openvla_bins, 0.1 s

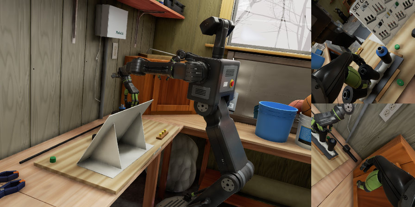R 61 -191 1879, -12 96 24, -99 -14 5, 35, tips 15 22 124, 24 72 126, 6 72 126, -10 40 66, -22 39 60. L -172 0 1628, -13 96 25, -73 -26 63, 52, tips 16 -13 125, 24 -79 125, 6 -79 126, -10 -43 56, -22 -42 51. Base. Camera 584, 12 -96 -24

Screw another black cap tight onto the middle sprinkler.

128 128 128 128 128 128 91 128 128 128 128 128 128 128 128 128 128 128 128 128 128 128 128 128 128 134 89 120 155 127 127 128 128 128 128 128 129 128 128 127 127 128 127 127 128 128 128
